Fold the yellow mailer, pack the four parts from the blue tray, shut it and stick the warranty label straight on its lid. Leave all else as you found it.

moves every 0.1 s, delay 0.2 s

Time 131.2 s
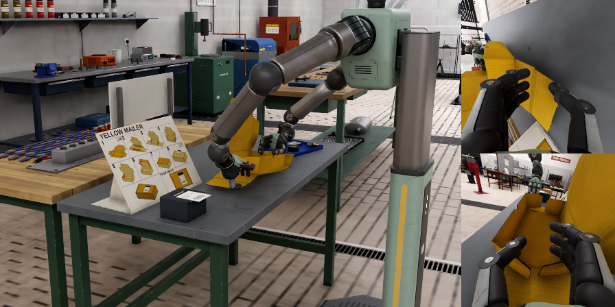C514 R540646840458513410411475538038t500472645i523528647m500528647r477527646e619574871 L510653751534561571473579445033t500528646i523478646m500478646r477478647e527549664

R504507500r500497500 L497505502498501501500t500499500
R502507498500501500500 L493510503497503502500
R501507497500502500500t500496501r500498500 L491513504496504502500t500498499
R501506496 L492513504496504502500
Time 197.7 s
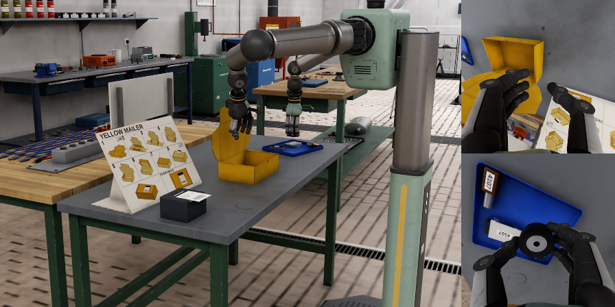C514 R575639916500600500477500403052t500462645i523522647m500532646r477523647e635529896 L509611766503591541450537421030t500525645i523478646m500477647r477477647e520526665

R489487472500482500500
R487491468500481500500
R487495465500481500500
R486497465499482500500e481496496
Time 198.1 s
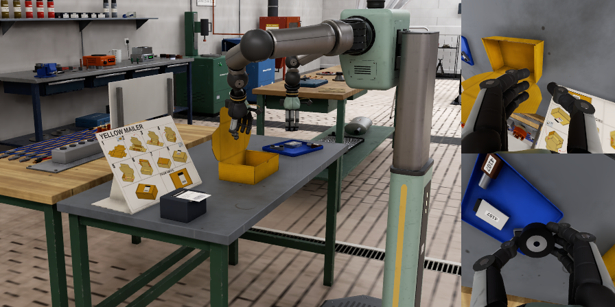C514 R570633906500600500501500400052t500462645i523522647m500532646r477523647e635525896 L509612766504591540450537421030t500525645i523478646m500477647r477477647e520526665

R485498464499482500500
R485498463500482500500
R485498463500482500500
R484497462500482500500
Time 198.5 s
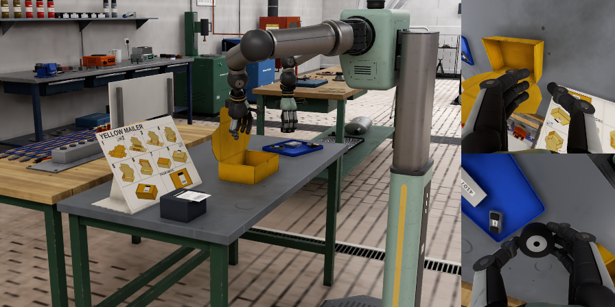C514 R564633891500600500528500404052t500462645i523522647m500532646r477523647e629524895 L509612766503591540450537421030t500525645i523478646m500477647r477477647e520526665

R482498462499482500500
R480498461499482500500
R477498459500485501500e467500485
R476498458500489501500e466499482
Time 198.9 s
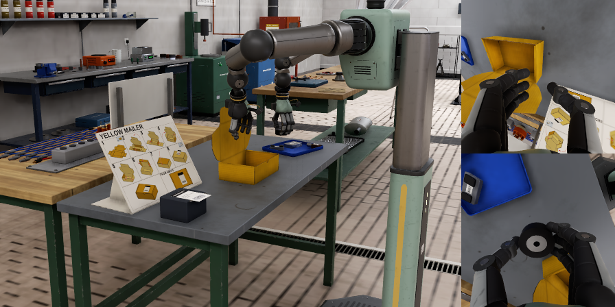C514 R555632873501600499557499418052t500462645i523522647m500532646r477523647e616524890 L509612766503591540450537421030t500525645i523478646m500477647r477477647e520526665

R479497465500492500500
R481497472500494500500
R485499477500495500500
R484498477500496501500
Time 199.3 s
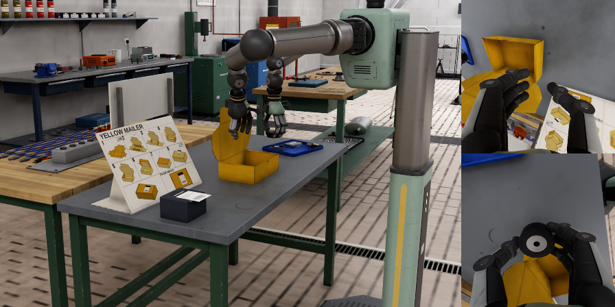C514 R545632857501600500567500426052t500463645i523522647m500532646r477523647e604524883 L509612766504591541450537422030t500525645i523478646m500477647r477477647e520526665

R484498477500496501500
R483498476499495500500
R483498475499495500500
R482498474500495501500
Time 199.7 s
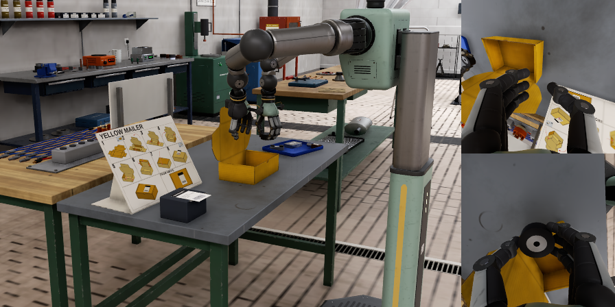C514 R538632849500600500572500430052t500463645i523522647m500532646r477523647e598525878 L509612766504591541450537421030t500525645i523478646m500477647r477477647e520526665

R479500470501493501500
R477503467500490500500e471503467
R484510476500486500500e479503473
R494514491500484501500
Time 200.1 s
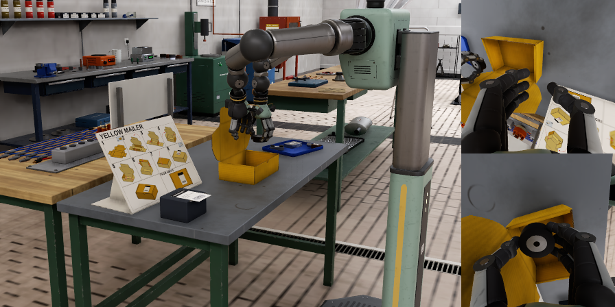C514 R529632836500600500578500438052t500463645i523522647m500532646r477523647e588526869 L509612766503591541450537421030t500525645i523478646m500477647r477477647e520526665

R500510499500489501500
hold
L502499501
hold
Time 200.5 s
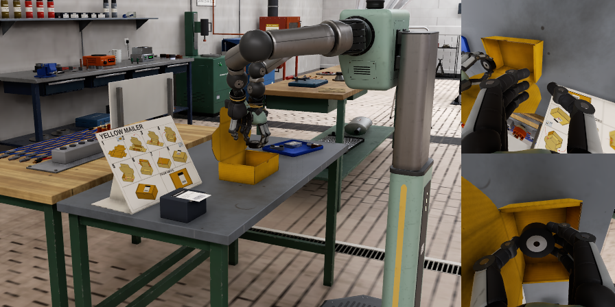C514 R525637832500600500588500453052t500463645i523522647m500532646r477523647e582527862 L509612766504591541450537421030t500525645i523478646m500477647r477477647e520526665

hold
hold
R502499500
R503499501
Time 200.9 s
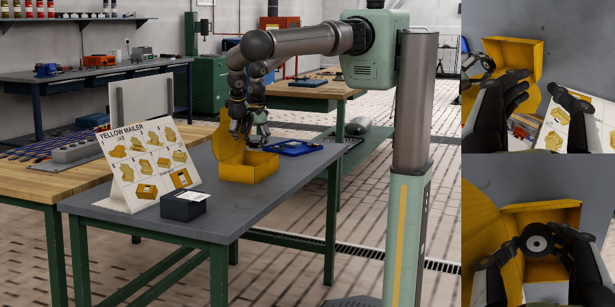C514 R525636832500600500588500452052t500463645i523522647m500532646r477523647e582527862 L508612766504591541450537422030t500525645i523478646m500477647r477477647e520526665

L503498501
hold
hold
hold
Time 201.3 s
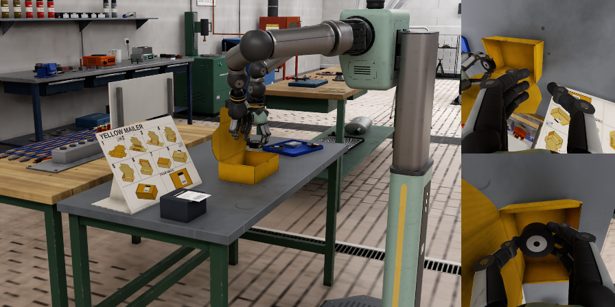C514 R526637832500600500588500452052t500463645i523522647m500532646r477523647e583527862 L509612766504591541450537422030t500525645i523478646m500477647r477477647e520526665

R502515500
R503531500
R504539499
R503536499500500500500
R503533500
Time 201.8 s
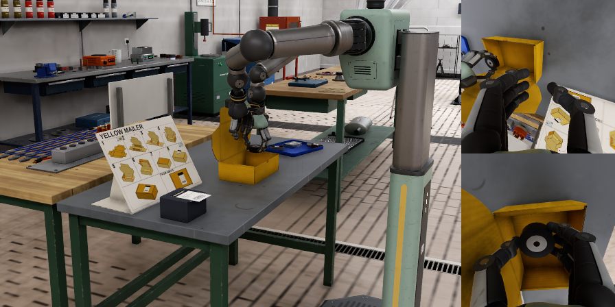C514 R526644832500600500588500452052t500463645i523522647m500532646r477523647e582532860 L509611766503591541450537422030t500525645i523478646m500477647r477477647e520526665

R503526500
R503520500
R502514500t500510498i500493498m500495499r500494498
R501507500t500504500i500498500m500498500r500498500
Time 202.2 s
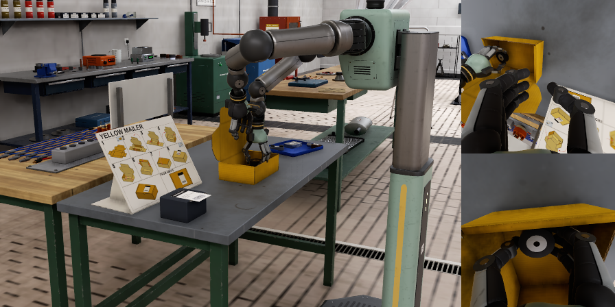C514 R527659832501600500588499452052t500463645i523522647m500532646r477523647e581543855 L509612766504591541450537422030t500525645i523478646m500477647r477477647e520526665

Rt500499500i500501500m500501500r500501500
hold
Ri500501500m500501500r500501500
Rt500499500i500501500m500501500r500501500
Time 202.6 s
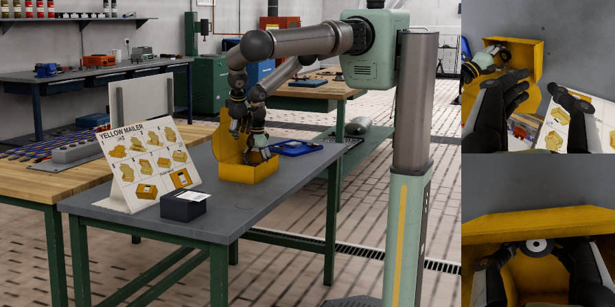C514 R527662831500600500588500452054t500461645i523523647m500533647r477524647e581545854 L509611766503591541450537422030t500525645i523478646m500477647r477477647e520526665

Rt500497500i500503500m500503500r500504500
Rt500493500i500510500m500507500r500510500
Rt500493500i500514499m500507500r500514499
Rt500496500i500516499m500504500r500512500
Rt500499500
Rt500501500i500504500r500503500
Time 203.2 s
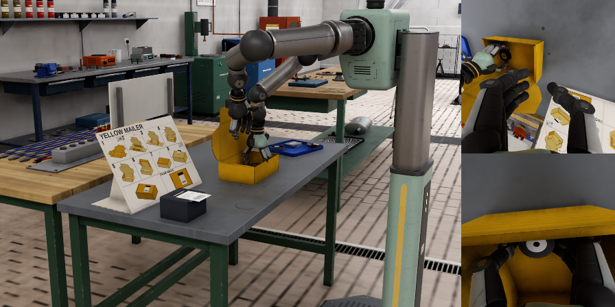C514 R527662831500600500588500452065t500456645i523531647m500538647r477533647e581545854 L509612766504591541450537422030t500525645i523478646m500477647r477477647e520526665

Rt500502500
Rt500503500
Rt500503500
hold
Rt500502500
hold
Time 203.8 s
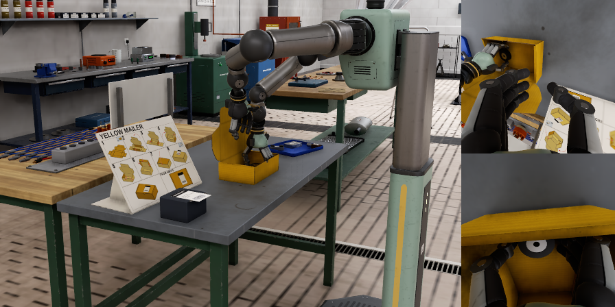C514 R527662831500600500588500452065t500457645i523540646m500540647r477540646e581545854 L509611766504591541450537422030t500525645i523478646m500477647r477477647e520526665

R501498501
R501487501
R501474500
R501460500
R502452501t500502500i500498500m500498500r500498500
R505452506t500505500i500495500m500496500r500496500e504468515
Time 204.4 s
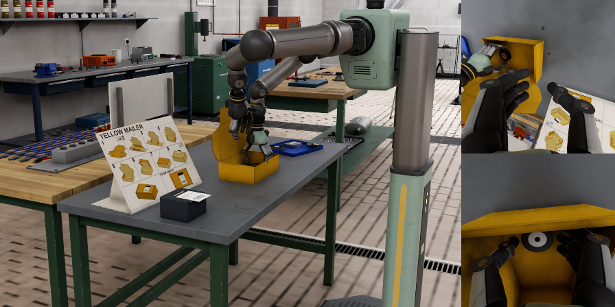C514 R526657832500600500588500452064t500458645i523540646m500540647r477540646e582541856 L509612766504591541450537422030t500525645i523478646m500477647r477477647e520526665

R510460512499501500500t500504500i500498500m500498500r500498500e508473518
R520473525499504500500t500501500e517481526
R528487535500507499500t500501500i500499500m500499500r500499500
R528495535500507500500t500506499i500497500m500497500r500497500
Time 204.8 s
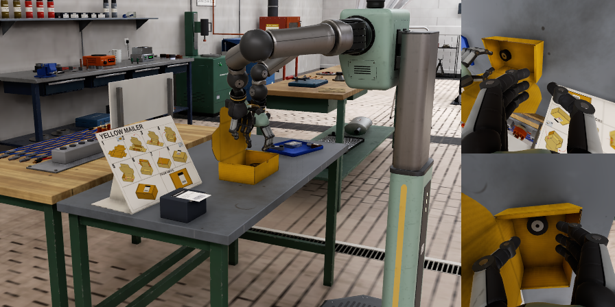C514 R528638834500600500588500452058t500461645i523538646m500537647r477538647e585528864 L509611766504591541450537422030t500525645i523478646m500477647r477477647e520526665

R523498530500506500500t500501500i500499500m500499500r500499500
R520500526500505500500t500503500i500498500m500498500r500498500
R520500524500505500500t500499500i500499500m500499500r500499500
R519500525500505500500m500499500
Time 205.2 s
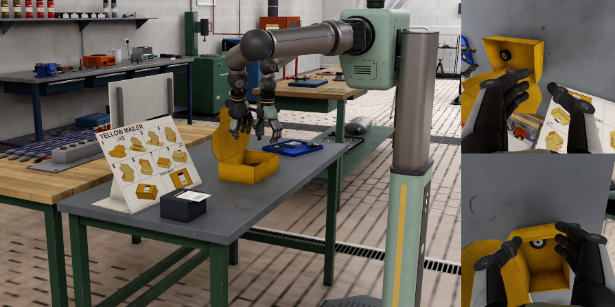C514 R540634849500600500582500443054t500464645i523536646m500536647r477536647e598525878 L509611766504591541450537422030t500525645i523478646m500477647r477477647e520526665

R518500525500504499500m500501500
R517500525500504499500m500501500
R517500527500505500500
R518500535500509500500e520498512
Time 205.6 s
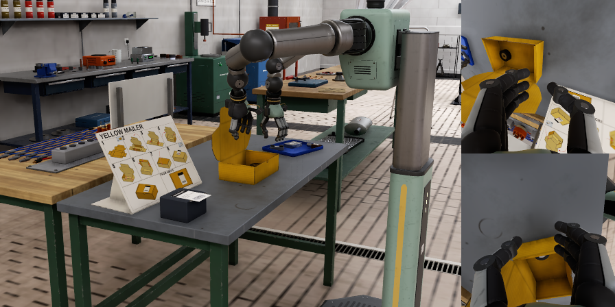C514 R547635859500600500578500438054t500463645i523536646m500535647r477535647e605524884 L509611766504591541450537422030t500525645i523478646m500477647r477477647e520526665

R519500544500512500500e523496512
R516500548500516500500
R511500548500518500500 L501499500
R508500548501519500500
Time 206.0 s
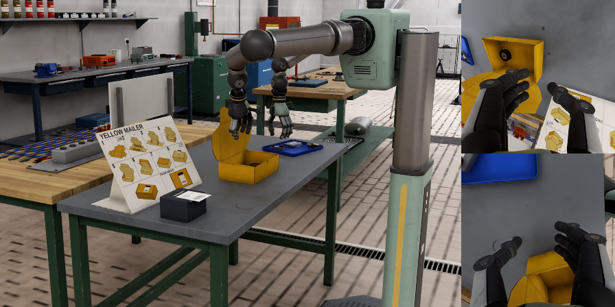C514 R554635874500600499570499428055t500463645i523536646m500536647r477535647e615523889 L509612766504591541450537422030t500525645i523478646m500477647r477477647e520526665

R504500547501519500500
R503500548500519500500
R502501547500519500500
R502501546501519500500
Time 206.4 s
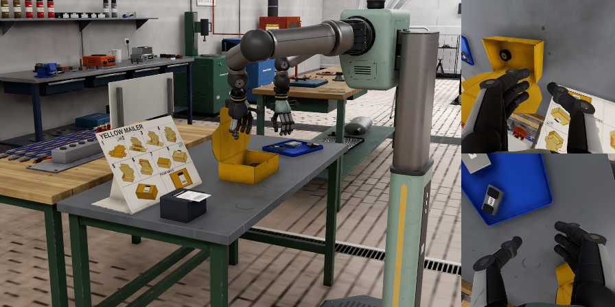C514 R557635898500600499544499410055t500463645i523536646m500536647r477535647e621525892 L509611766503591541450537421030t500525645i523478646m500477647r477477647e520526665

R502501545501519500500
R503506539501518500500
R502514531501518500500
R502526518501518500500
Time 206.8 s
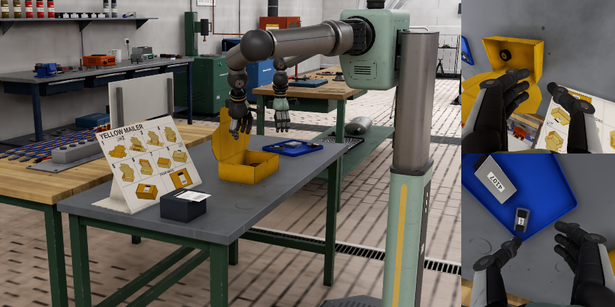C514 R558636916500600499520499402055t500463645i523536646m500536647r477535647e618528891 L509611766503591541450537421030t500525645i523478646m500477647r477477647e520526665

R501533507501517500500
R501523502501511500500
hold
R502499499
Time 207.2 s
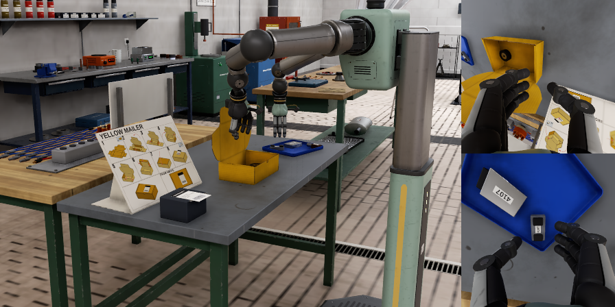C514 R558648925500600499491499400055t500463645i523536646m500536647r477535647e610540884 L509612766503591540450537421030t500525645i523478646m500477647r477477647e520526665

hold
hold
hold
hold
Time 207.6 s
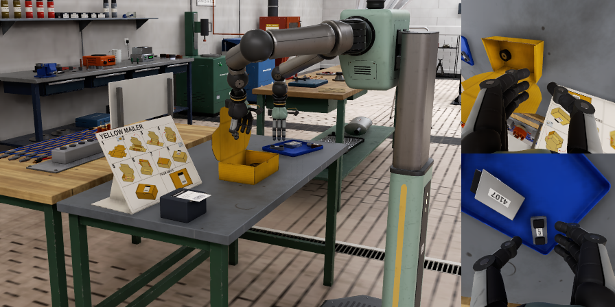C514 R558648926500600500490500401055t500463645i523536646m500536647r477535647e610540884 L509611766503591541450537421030t500525645i523478646m500477647r477477647e520526665

R501499498
hold
hold
hold
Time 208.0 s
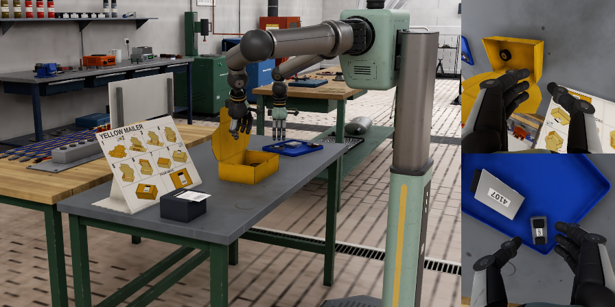C514 R558648925500600500490500401055t500463645i523536646m500536647r477535647e610540884 L509612766504591541450537421030t500525645i523478646m500477647r477477647e520526665

R502515499
R502531499
R502533498
R501524499500500500500e481529472
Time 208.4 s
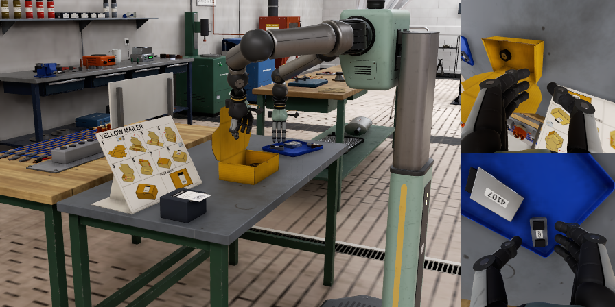C514 R558655926500600500490500401055t500463645i523536646m500536647r477535647e607546880 L509611766503591541450537421030t500525645i523478646m500477647r477477647e520526665

R501511499e489517482
Re495507492
hold
Rt500501500i500498500m500498500r500499500
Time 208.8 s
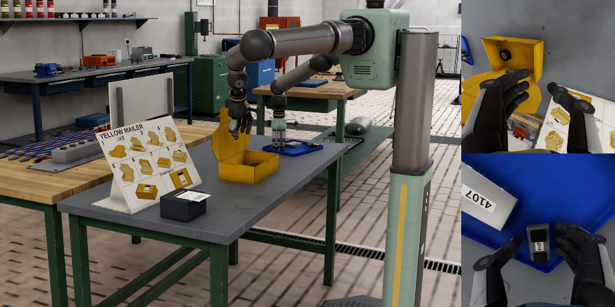C514 R558662926500600499490499401055t500463645i523536646m500536647r477535646e602553873 L509612766504591541450537422030t500525645i523478646m500477647r477477647e520526665

Rt500505500i500495500m500495500r500495500
R503499498t500508500i500492500m500491500r500491500
Rt500511500i500489500m500489500r500489500
R503499499i500493500m500493500r500493500
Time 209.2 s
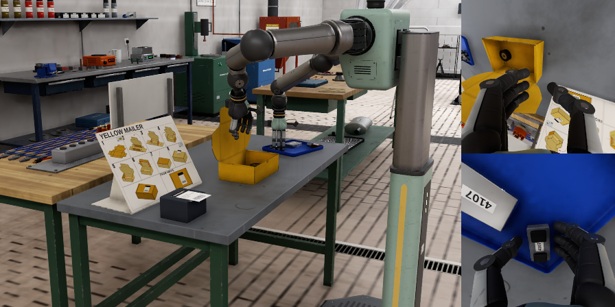C514 R558662926500600499490500401048t500466645i523532647m500532647r477532646e602554873 L509611766503591541450537421030t500525645i523478646m500477647r477477647e520526665

Rt500504500i500498500m500498500r500499500
Rt500506499i500497500m500497500r500497500
hold
Ri500497499m500497499
Rt500505499i500497499m500496499r500496499
hold
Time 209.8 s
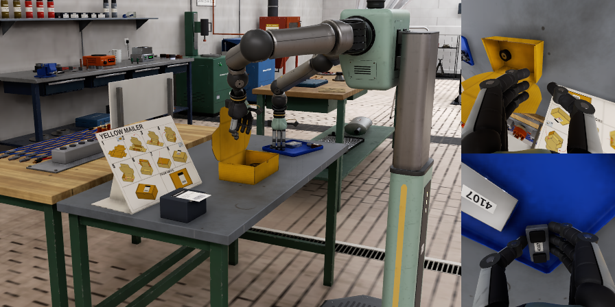C514 R558662926500600500490500401033t500474645i523525647m500525647r477526647e602554873 L509611766503591541450537421030t500525645i523478646m500477647r477477647e520526665

hold
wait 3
R502500498
hold
hold
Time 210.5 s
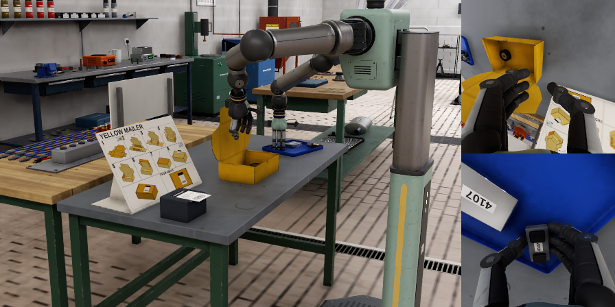C514 R558662926500600500490500401032t500474645i523524646m500525646r477525646e602554873 L509611766503591541450537421030t500525645i523478646m500477647r477477647e520526665

hold
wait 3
R503499498
R503490498
R502477499500501500500
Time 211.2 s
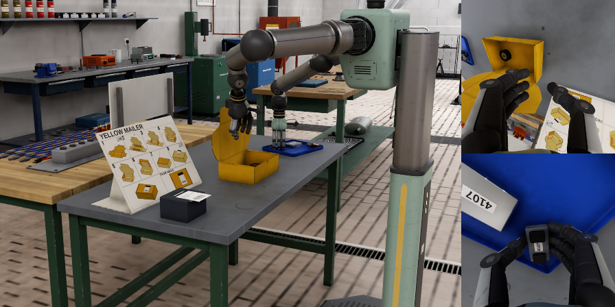C514 R558662926500600500490500401032t500474645i523524646m500524646r477525646e602554873 L509611766503591541450537422030t500525645i523478646m500477647r477477647e520526665

R501459499500503501500
R502448496500504500500
R502448490500505500500
R501458481499505500500
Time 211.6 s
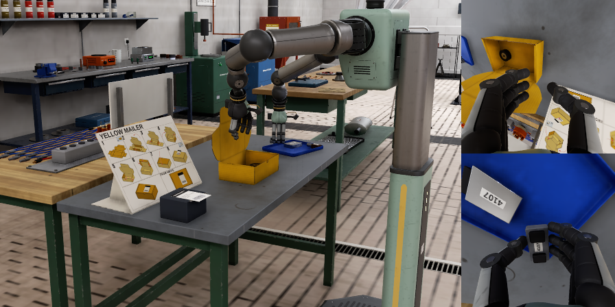C514 R558650926500600500487500401032t500474645i523524646m500524646r477525646e608544882 L509612766504591541450537421030t500525645i523478646m500477647r477477647e520526665

R500470469499505500500
R498481459500506500500
R499489459500505500500
R500495466499504500500
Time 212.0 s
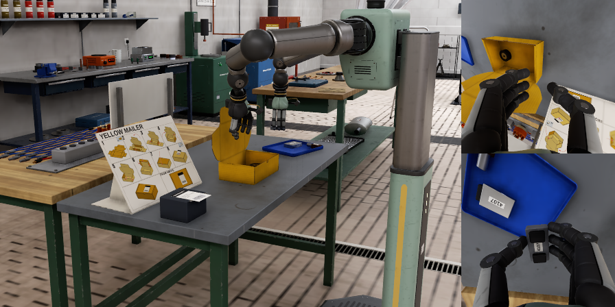C514 R558634916500600500479500402032t500474645i523524646m500524646r477525646e620531891 L509611766503591541450537421030t500525645i523478646m500477647r477477647e520526665

R499498468499503500500
R500499469500503500500
R500499469500503500500
R500499468499503500500
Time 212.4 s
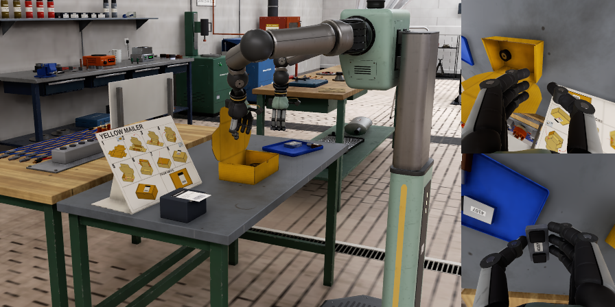C514 R557632899500600500473500404032t500474645i523524646m500524646r477525646e624531893 L509611766504591541450537421030t500525645i523478646m500477647r477477647e520526665

R499498468499503500500
R499498468500503500500
R497498469500503500500
R496498470499503500500
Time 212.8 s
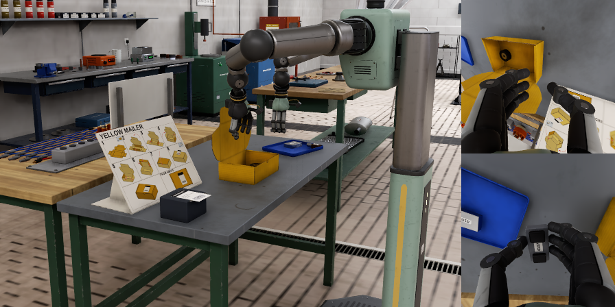C514 R557632887500600500469500405032t500474645i523524646m500524646r477525646e624532893 L509611766504591541450537421030t500525645i523478646m500477647r477477647e520526665

R496499469499503500500
R496499470500503500500e486502494
R494498470e484500493
R492498470500501500500
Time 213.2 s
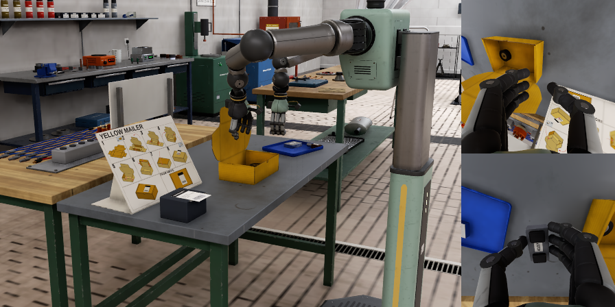C514 R554632872500600499464500407032t500474645i523524646m500524646r477525646e620533891 L509611766504591541450537421030t500525645i523478646m500477647r477477647e520526665

R492499471500502500500
R492499471e482498491
R490498471e478493489
R489498472500501500500e477497487
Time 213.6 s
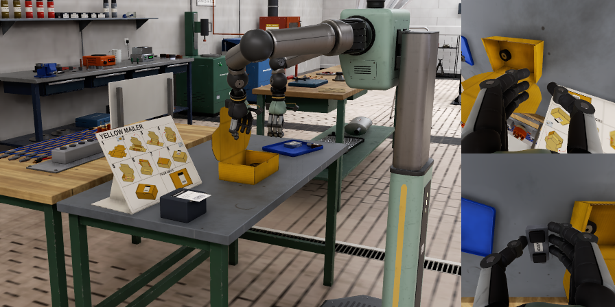C514 R551632861500600500462500408032t500474645i523524646m500524646r477525646e615534888 L509612766504591541450537421030t500525645i523478646m500477647r477477647e520526665

R489498471e478501486
R489498472499501500500e480504486
R488498472499501501500e479501485
R489499472500502501500e476493483
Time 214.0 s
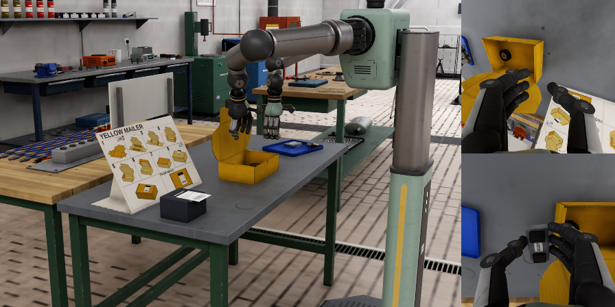C514 R545631847501600499461500408032t500474645i523524646m500524646r477525646e603533882 L509612766504591541450537421030t500525645i523478646m500477647r477477647e520526665

R488499472e475493481
R488498472500501500500
R489498473500501500500
R489499472500501500500
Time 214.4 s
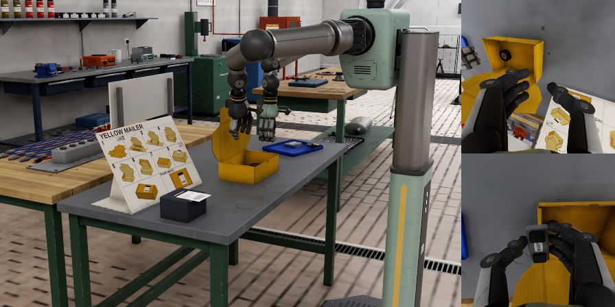C514 R540631836500600500459500409032t500474645i523524646m500524646r477525646e596531876 L509612766504591541450537421030t500525645i523478646m500477647r477477647e520526665

R488499472
R488500472500502500500
R489509472500504501500
R490517474500505501500
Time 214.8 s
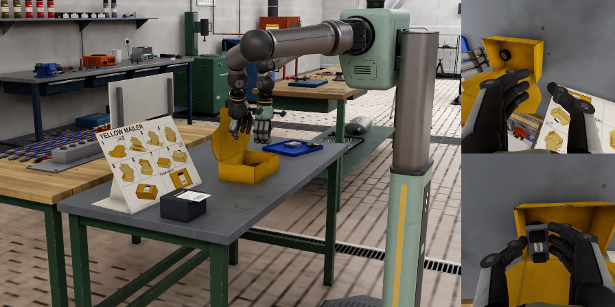C514 R534631824500600500457500410032t500474645i523524646m500524646r477525646e588532868 L509612766504591541450537421030t500525645i523478646m500477647r477477647e520526665

R494512485
R499504495
hold
R502499501499501500500
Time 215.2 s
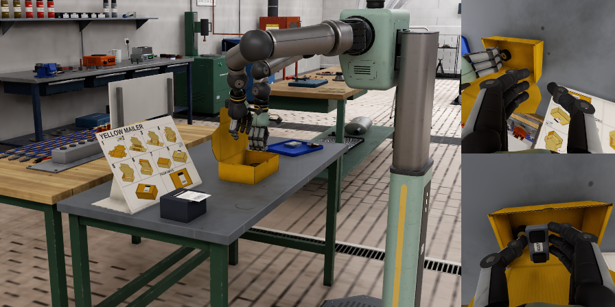C514 R530636815500600500453500412032t500474645i523524646m500524646r477525646e582537859 L508612765504591541450537422030t500525645i523478646m500477647r477477647e520526665

hold
R501499500500500500500
R502502500
R502515501
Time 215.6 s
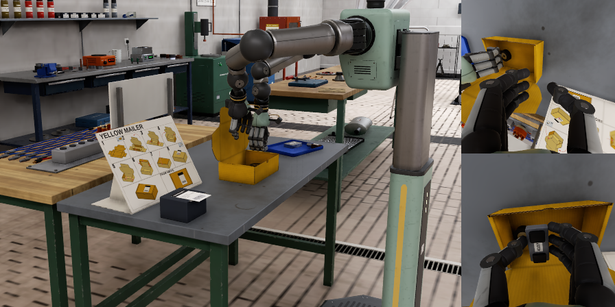C514 R530636815500600499452500412032t500474645i523524646m500524646r477525646e582537859 L509611766503591541450537422030t500525645i523478646m500477647r477477647e520526665

R503530501
R503538501e498518489
R502538501
R502532501
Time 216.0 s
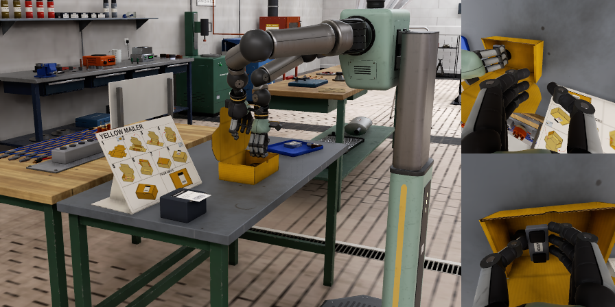C514 R530646815501600500452500412032t500474645i523524646m500524646r477525646e582541857 L509612766504591541450537421030t500525645i523478646m500477647r477477647e520526665

R503528500
R502520500
R502514500t500504499m500498500r500498500
R501507500t500501500i500499500m500499500r500499500
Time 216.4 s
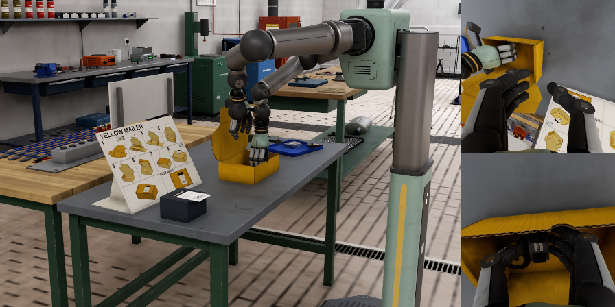C514 R531660816501600500452500412032t500474645i523524646m500524646r477525646e582550852 L509612766504591541450537422030t500525645i523478646m500477647r477477647e520526665

Rt500499500i500501500m500501500r500501500
hold
Rt500499500i500501500m500501500r500501500
Rt500499500i500501500m500501500r500501500
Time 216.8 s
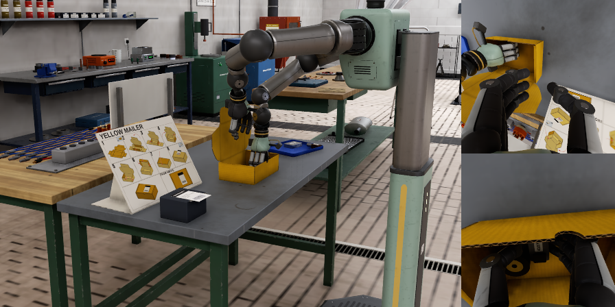C514 R531663816500600500452500412035t500473645i523525647m500525647r477526646e582551851 L509612766504591541450537422030t500525645i523478646m500477647r477477647e520526665

Rt500497500i500503500m500503500r500503500
Rt500497500i500504500m500504500r500503500
Rt500497500
hold
Rr500501500
Rt500499500
R502500500
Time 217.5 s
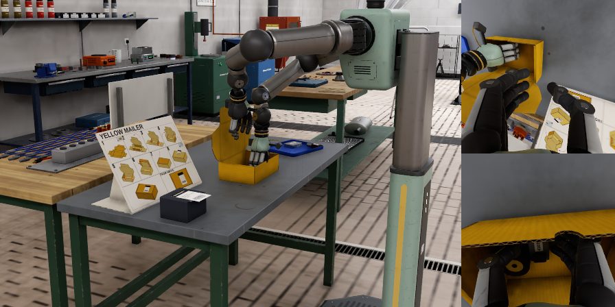C514 R531663816500600500452500412043t500469645i523529647m500530647r477529647e582551851 L509612766504591541450537422030t500525645i523478646m500477647r477477647e520526665

hold
R502498500
R501487500
R501474501
R501460501
R502451502t500499500i500501500m500501500r500501500
